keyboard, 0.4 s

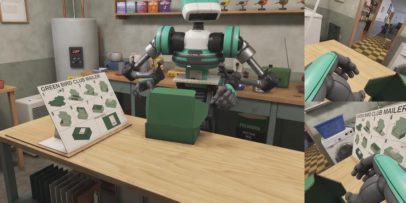R -35 344 1304, 13 50 -86, -97 -11 -21, 36, tips 15 21 124, 21 72 125, 4 72 125, -13 73 122, -28 75 109. L 286 338 1161, -75 54 -37, -33 18 93, 36, tips 15 -21 124, 21 -72 125, 4 -73 125, -12 -73 121, -28 -75 109. Base. Camera 522, 0 28 96, 100 0 0

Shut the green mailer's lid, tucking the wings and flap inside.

R> d8 f2 s33 x8 thumb 0 7 0 index 0 -4 0 middle -1 -3 0 ring 0 -5 0 little 0 -4 0 L> a35 f6 s12 x6 thumb 0 -6 -1 index 0 3 0 middle 0 3 0 ring 0 4 0 little 0 4 0
